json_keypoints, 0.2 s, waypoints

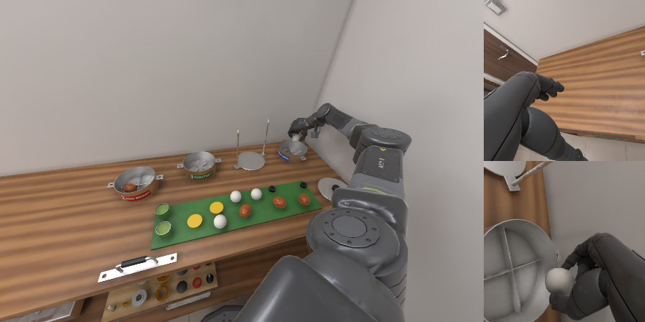R 376 -812 90, 10 -40 -91, 97 25 0, 20, tips 15 22 124, 15 70 125, 6 44 66, -10 42 59, -22 41 54. L 454 249 433, 0 0 -100, -100 0 0, 96, tips 15 12 123, 21 -106 124, 4 -106 125, -13 -107 122, -28 -104 102. Base. Head -46 38. Camera 83 -64 543, 51 -57 -65, -72 -70 5
{"right": {"points": [363.9, -763.7, 199.5, 356.9, -816.6, 90.2, 395.6, -806.5, 90.2], "thumb": [14.8, 21.9, 123.8], "index": [14.9, 70.1, 124.9], "middle": [6.2, 43.7, 65.9], "ring": [-10.4, 41.6, 59.2], "little": [-21.8, 40.8, 53.8]}, "left": {"points": [453.9, 249.8, 553.4, 396.2, 249.3, 433.3, 512.2, 249.5, 433.6], "thumb": [15.0, 12.0, 123.1], "index": [21.1, -105.7, 124.2], "middle": [4.0, -106.2, 125.3], "ring": [-12.5, -106.9, 121.5], "little": [-28.1, -104.4, 102.2]}, "base": [0.0, 0.0, 0.000], "head": [-0.801, 0.661]}

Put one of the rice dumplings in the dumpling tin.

{"right": {"points": [364.3, -761.9, 163.4, 364.8, -812.9, 54.0, 388.9, -806.5, 54.0], "thumb": [14.9, 25.9, 123.2], "index": [15.3, 66.2, 124.3], "middle": [6.2, 43.7, 66.6], "ring": [-10.5, 41.8, 59.1], "little": [-21.1, 39.4, 54.7]}, "left": {"points": [454.7, 249.7, 553.3, 396.6, 249.2, 433.4, 512.6, 249.2, 433.3]}, "base": [-0.1, -0.5, 0.000], "head": [-0.799, 0.661]}
